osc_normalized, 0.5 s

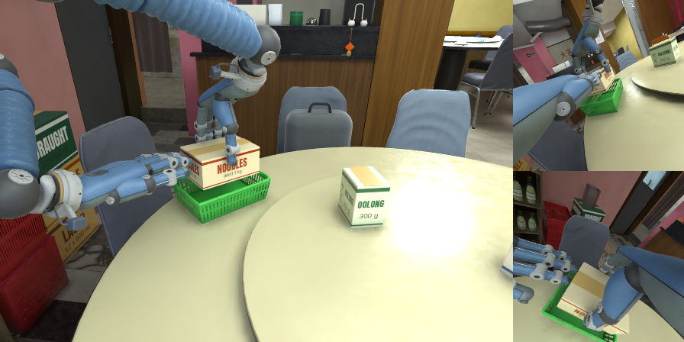R 841 -85 172, -6 0 -100, 22 98 -1, 122, tips 27 5 199, 36 153 201, 7 153 200, -22 152 194. L 622 -93 66, 46 -1 -89, -86 -23 -45, 44, tips 92 -165 119, 48 -226 156, 6 -245 162, -31 -231 155. Camera 275 -702 515, 69 58 -44, 64 -77 0

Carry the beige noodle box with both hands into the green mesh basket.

[0.011, 0.027, -0.016, -0.005, -0.006, 0.008, -0.40, 0.000, 0.000, 0.000, 0.000, 0.000, 0.000, 0.000, 0.000, 0.000, 0.000, 0.000, 0.000, 0.011, 0.024, -0.016, 0.001, -0.001, 0.004, 0.44, 0.000, 0.000, 0.000, -0.012, 0.002, 0.002, 0.013, 0.000, 0.000, 0.000, 0.000, 0.000]
